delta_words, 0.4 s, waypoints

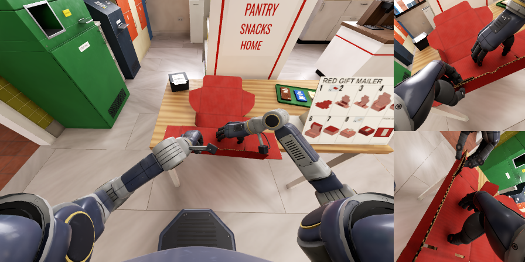R 155 527 351, 2 98 21, -98 -2 18, 77, tips 14 1 124, 20 93 125, 4 93 125, -13 94 122, -27 93 108. L 14 483 285, 29 96 7, -9 10 -99, 12, tips 16 -37 121, 20 -61 123, 4 -68 124, -12 -67 122, -28 -69 109. Base. Head 0 52. Camera 1344, 0 79 62, 100 0 0

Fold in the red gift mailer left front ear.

R down 9 away 1 tipright 1 close 1t501501500i501499501m500500500r500500500l499502499 L right 8 down 4 near 5 tipaway 0 close 3t501498500i500501500m500501500r500504500l501504500 B500500500 E499499
